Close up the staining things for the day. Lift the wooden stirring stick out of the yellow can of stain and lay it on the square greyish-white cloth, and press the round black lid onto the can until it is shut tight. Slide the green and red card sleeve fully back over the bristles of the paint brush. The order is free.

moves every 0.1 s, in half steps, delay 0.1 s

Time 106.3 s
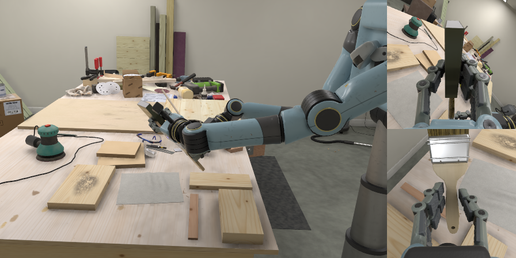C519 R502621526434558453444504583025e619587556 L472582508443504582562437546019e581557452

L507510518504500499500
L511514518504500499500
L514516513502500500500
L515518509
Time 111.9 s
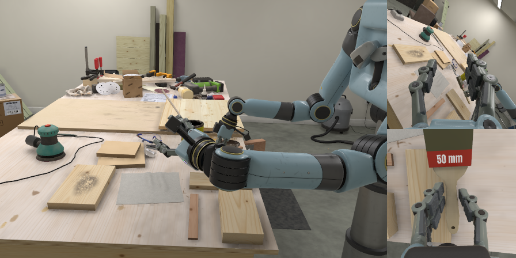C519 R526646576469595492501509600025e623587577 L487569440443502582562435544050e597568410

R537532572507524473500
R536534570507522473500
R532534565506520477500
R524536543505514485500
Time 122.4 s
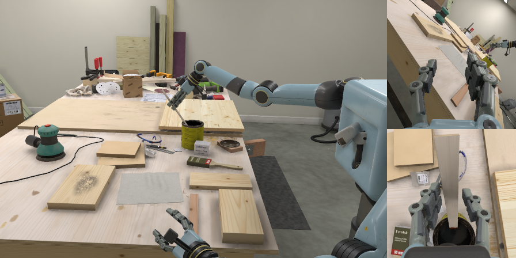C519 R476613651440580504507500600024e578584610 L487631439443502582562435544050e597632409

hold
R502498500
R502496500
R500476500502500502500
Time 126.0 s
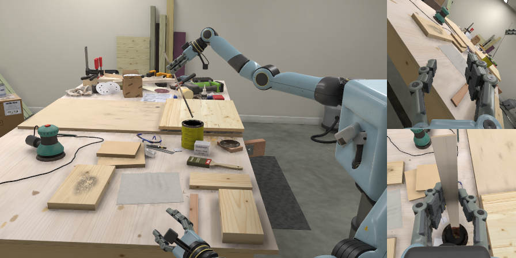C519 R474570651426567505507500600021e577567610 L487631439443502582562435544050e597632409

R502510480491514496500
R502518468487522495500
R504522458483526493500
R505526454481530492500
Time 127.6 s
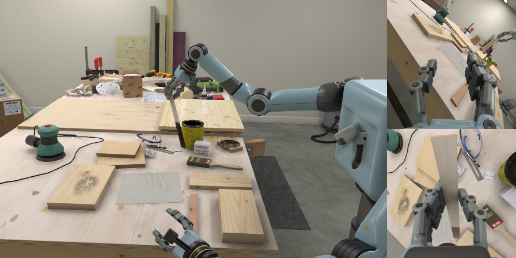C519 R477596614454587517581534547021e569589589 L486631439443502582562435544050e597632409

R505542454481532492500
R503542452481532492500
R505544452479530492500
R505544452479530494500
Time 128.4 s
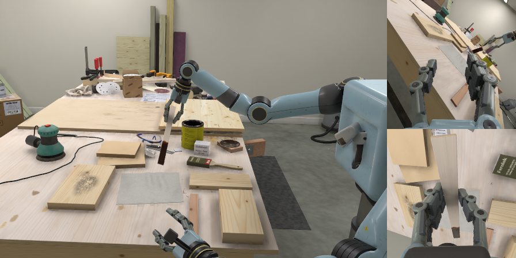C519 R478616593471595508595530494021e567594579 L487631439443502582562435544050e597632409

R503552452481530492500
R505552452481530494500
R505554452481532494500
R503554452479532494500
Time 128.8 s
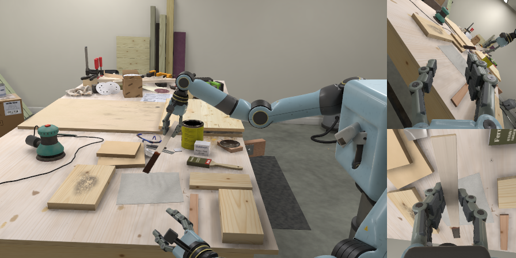C519 R479628583477597501592522468021e568597575 L487631439443502582562435545050e597632409

R503556452479530492500
R503558452481530492500
R503558452481532494500
R503558452481532494500
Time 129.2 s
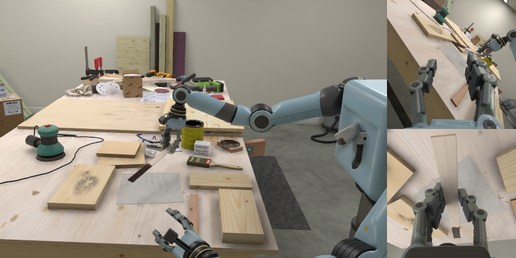C519 R480641572482598491582511444021e568600571 L487631439443502582562435545050e597632409

R502558456481530494500
R503556464485522495500
R502552476488516498500
R502544488
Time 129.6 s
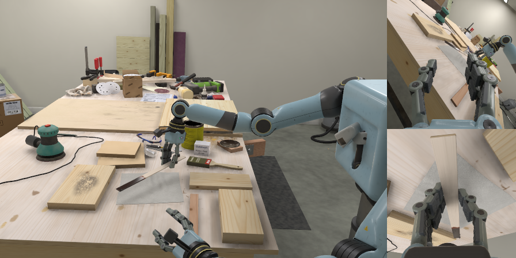C519 R480653564483597483571500430021e569603569 L487631439443502582562435544050e597632409

R501536496498502500500
R500528500
R500524500
R500514500
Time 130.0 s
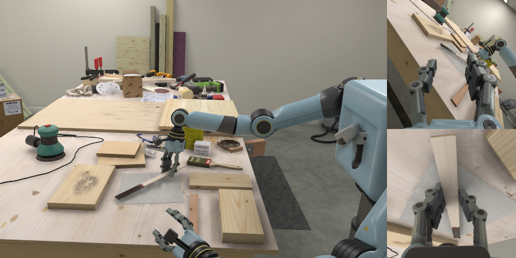C519 R480660563483597483570499429021e569603569 L487631439443502582562435544050e597632409

R502504500
hold
hold
R507500507500496500500
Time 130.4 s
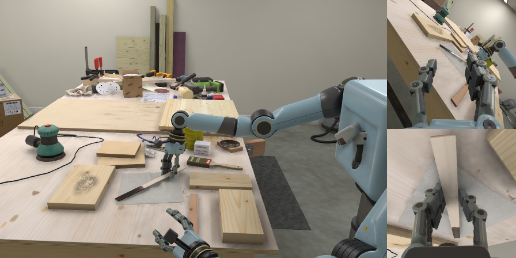C519 R480661563483597483570500429021e570604569 L487631439443502582562435544050e597632409

R512502512500494500500
R511502508500496500500
hold
hold
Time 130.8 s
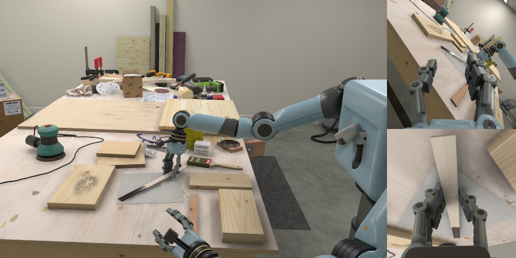C519 R482661565484597482572500431021e571606570 L487631439443502582562435544050e597632409

hold
R502500500500500500540
R500500500500500500540
R500498500500500500540
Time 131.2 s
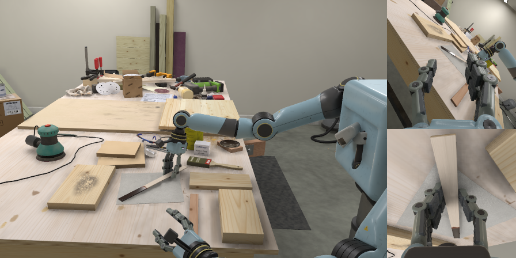C519 R482661565484597483572500431032e571606570 L487631439443502582562435544050e597632409

R500500500500500500540
R500500502500500500540
R502498500500500500540
R502496500500500500531
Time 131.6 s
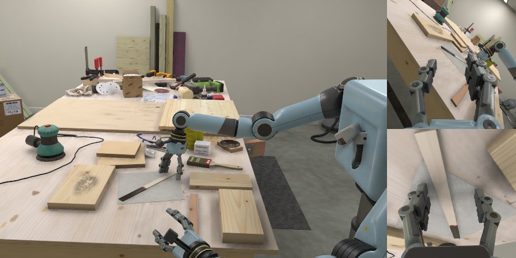C519 R482661565484597483572500431087e571606570 L487631439443502582562435544050e597632409

hold
hold
R500500500
hold
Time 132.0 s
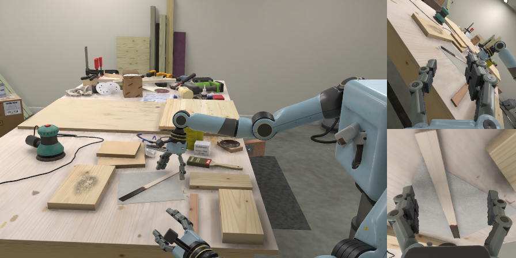C519 R482661565484597483573500431104e571606570 L487631439443502582562435544050e597632409

R500498500
R500492500
R502476500
R504458503500498502500
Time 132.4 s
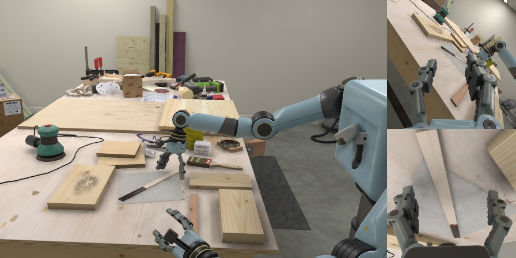C519 R482659565484597483572500431104e571606570 L486631439443502582562435544050e597632409

R515448517505492505500
R532450535511486508500
R548468550514480511500
R558484562518474512500
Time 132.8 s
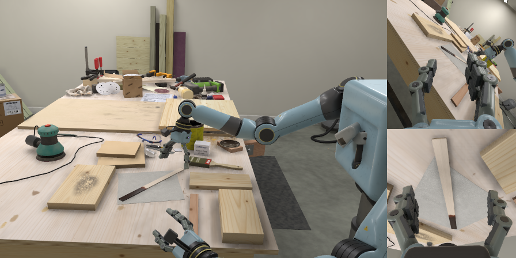C519 R488649572479597487578509438104e576615574 L487631439443502582562435544050e597632409

R563494567521472510500
R564494571521470510500
R565494573521470508500
R569494574522470504500
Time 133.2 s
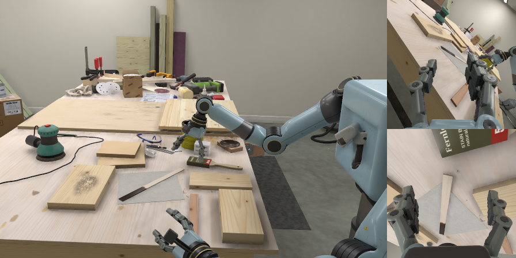C519 R501647587472596497588525459104e588628584 L487631439443502582562435544050e597632409

R571494577522470500500
R571492579521470498500
R573492579519470495500
R573492579520470494500
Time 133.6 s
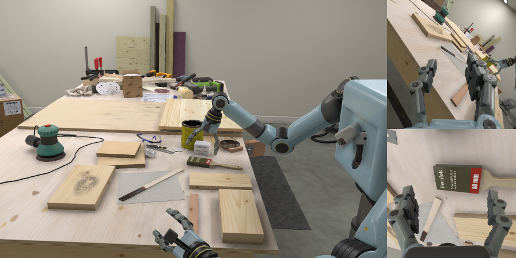C519 R516646603471596505594530484104e601631600 L487631439443502582562435544050e597632409

R573492577518470491500
R575492577518470489500
R575492579517470487500
R573492577514470482500
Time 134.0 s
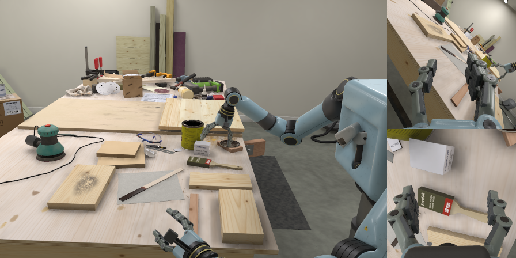C519 R532644620475596513597524509104e616626619 L487631439443502582562435544050e597632409

R571492575512472480500
R568492572510472479500
R565492567508474479500
R558492560508476481500
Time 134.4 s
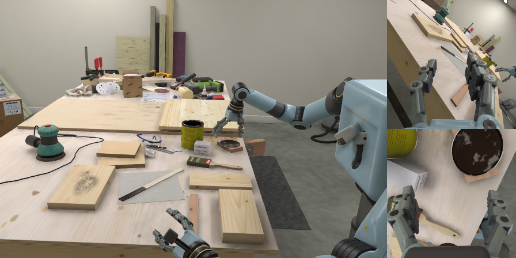C519 R547643636486598516595509531104e629612635 L487631439443502582562435544050e597632409

R544494545505482485500
R529494530504488489500
R513496515
hold
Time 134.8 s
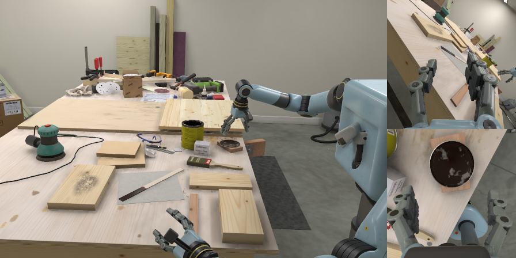C519 R553642643492598518591500541104e635603640 L487631439443502582562435544050e597632409

hold
hold
R495516513
R489534526
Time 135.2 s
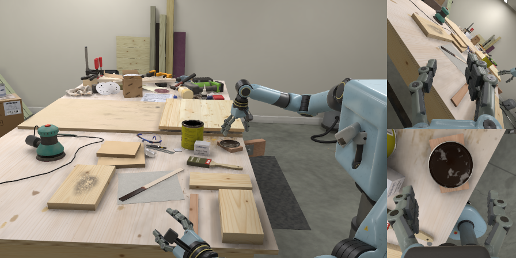C519 R553643644492598518591500540104e635604640 L487631439443502582562435544050e597632409

R483550535
R480556539
R487552528
R493544515
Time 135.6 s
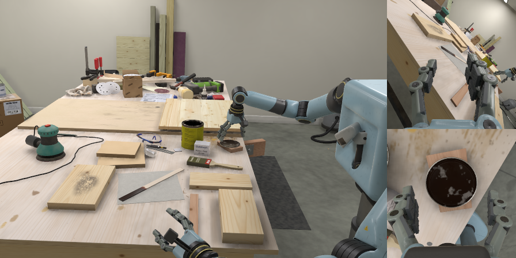C519 R549654651493598518591499540104e632611635 L486631439443502582562435545050e597632409

R497534506
R500526502
R500516500
hold
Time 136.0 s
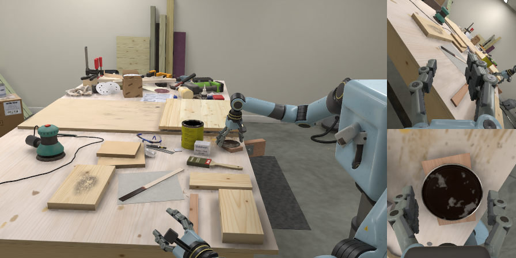C519 R549660652493598518591499540104e632615634 L487631439443502582562435545050e597632409

hold
hold
R502498500500500500481
hold
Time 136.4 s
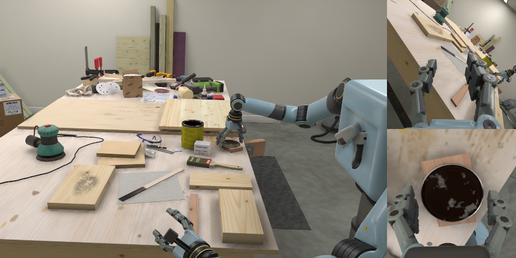C519 R549660652493598518591499540103e632614634 L487631439443502582562435544050e597632409

hold
hold
hold
hold
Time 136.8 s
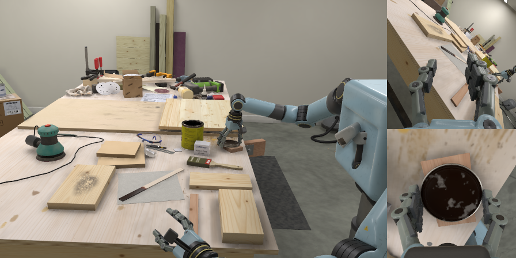C519 R549660652493598518591499540092e632614634 L487631439443502582562435544050e597632409

R500488500
R500468500500500500504
R491446504500498502500
R475428514499496504500
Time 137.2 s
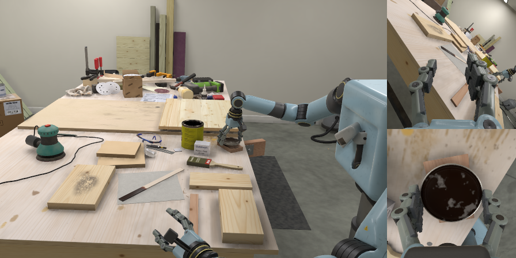C519 R548654652492598518591500541092e631612635 L487631439443502582562435544050e597632409

R461416525501496504500
R452414530501496504500
R443418530503492507500
R434422528503490507500
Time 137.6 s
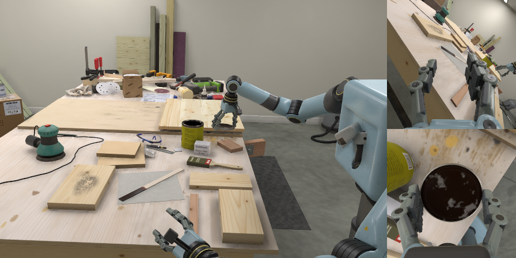C519 R538636658487598517589503545092e618608633 L487631439443502582562435545050e597632409

R425432520501486504500
R413442508502480502500
R408460491504472501500
R407480474505466497500
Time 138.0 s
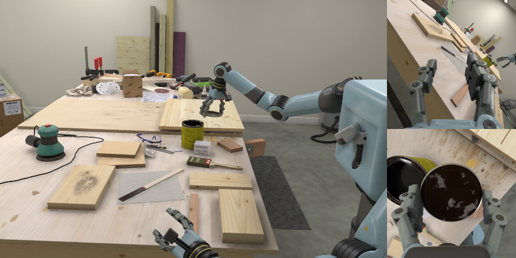C519 R520624660484598514581505558092e595601622 L486631439443502582562435545050e597632409

R413500463503466494500
R425516455503466494500
R445522459503472496500
R463520471502480498500
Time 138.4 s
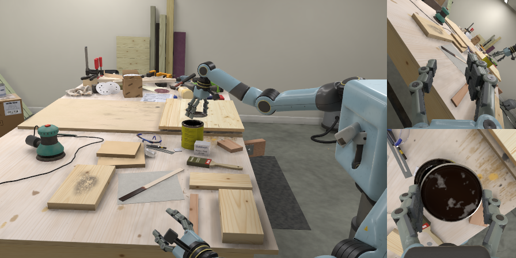C519 R504626651485598512565500576092e581592610 L486631439443502582562435545050e597632409

R477512483502488500500
hold
R498500498
hold
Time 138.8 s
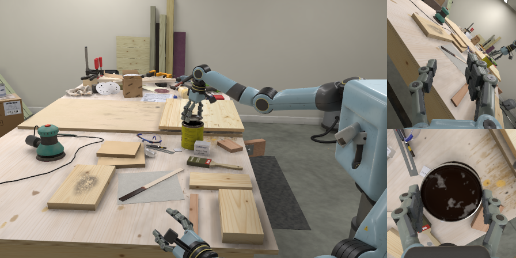C519 R501627649485598512561500579092e579591608 L487631439443502582562435544050e597632409

hold
R504512501
R508526501
R507528503
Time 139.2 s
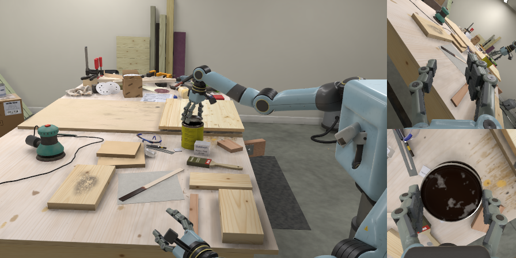C519 R502630649485598512561500579092e580593609 L487631439443502582562435544050e597632409

R504522503
R502512500
hold
hold
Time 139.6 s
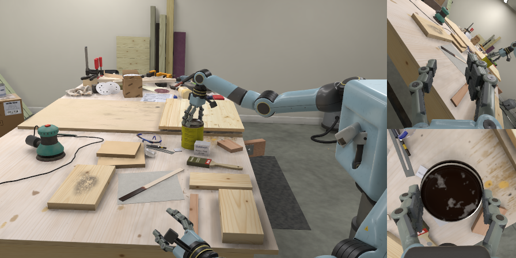C519 R502633650484598512561500579092e581595609 L487631439443502582562435544050e597632409

hold
R500504500500498500512
hold
hold
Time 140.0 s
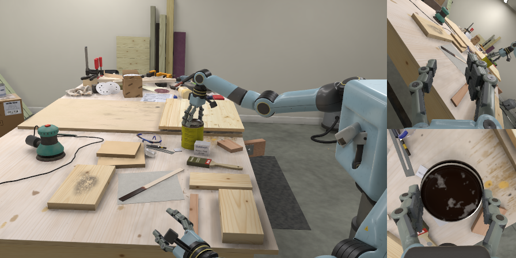C519 R502633650485598512560500580098e581595609 L487631439443502582562435544050e597632409

R502502500500500500500
hold
hold
R500490500
